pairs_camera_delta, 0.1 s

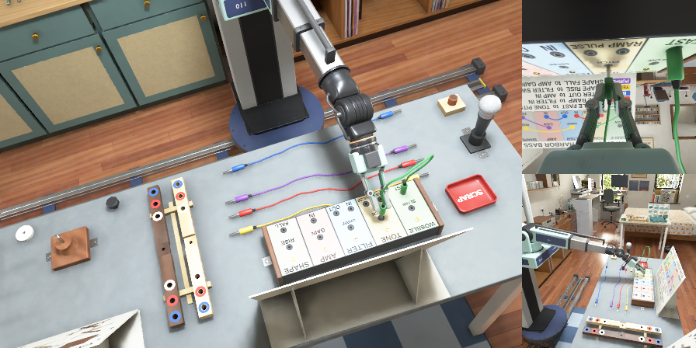R 282 70 1118, 29 96 4, 96 -29 3, 13. Base. Camera 1903, -14 -54 -83

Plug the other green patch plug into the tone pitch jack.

position x=+0 y=+1 z=+1 grip=-13 | base forward=+0 left=+0 turn_left=+0.0
